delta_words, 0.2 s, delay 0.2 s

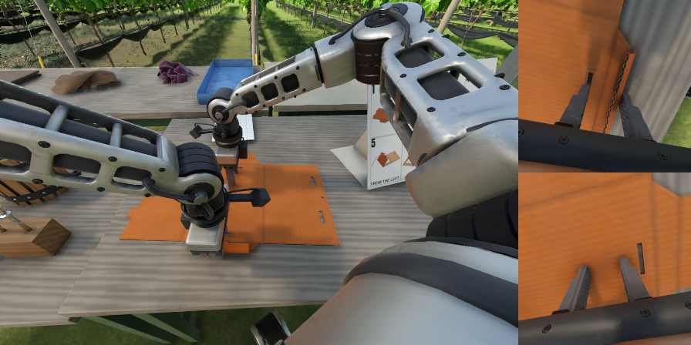R -75 384 390, -1 100 1, 3 -1 100, 40. L -81 373 191, 0 100 9, -3 9 -100, 41. Base. Head -33 44. Camera 399, 0 69 73, 100 0 0

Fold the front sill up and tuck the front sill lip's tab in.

R right 3 down 19 near 4 tipright 1 open 1 L up 10 away 18 tipaway 1 close 2 B500500500 E500500
